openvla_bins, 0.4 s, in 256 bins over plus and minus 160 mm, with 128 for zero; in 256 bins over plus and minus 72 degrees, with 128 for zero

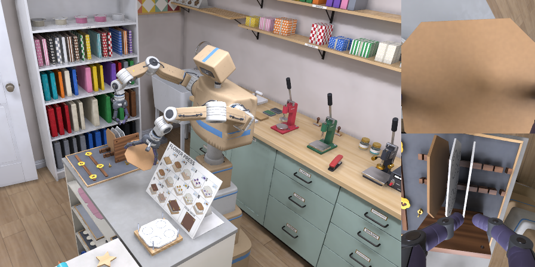R -479 -69 2095, -1 91 41, 73 -27 63, 10, tips 0 -13 146, 0 13 147. L -301 110 1732, -55 64 54, -83 -51 -24, 126, tips 0 83 141, 0 -83 141. Base. Camera 2031, 5 -88 -48

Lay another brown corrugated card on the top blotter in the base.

119 129 135 133 134 134 20 128 128 128 128 128 128 133 180 89 112 140 132 255 128 128 128 128 128 128 128 128 128
